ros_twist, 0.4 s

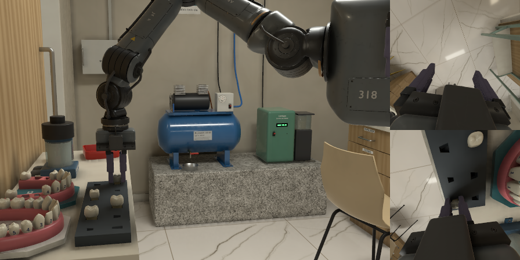R 184 -643 39, 1 0 -100, 57 -82 0, 19. L 321 12 320, 0 0 -100, 0 -100 0, 94. Base. Camera 1015 -56 333, -90 -40 -17, -41 91 0

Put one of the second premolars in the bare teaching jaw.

right_twist: {linear: {x: 0.000, y: 0.000, z: 0.082}, angular: {x: 0.00, y: 0.00, z: 0.00}}
right_gripper: {position: 0.011}
left_twist: {linear: {x: 0.000, y: 0.000, z: 0.000}, angular: {x: 0.00, y: 0.00, z: 0.00}}
left_gripper: {position: 0.094}
cmd_vel: {linear: {x: 0.000, y: 0.000}, angular: {z: 0.000}}
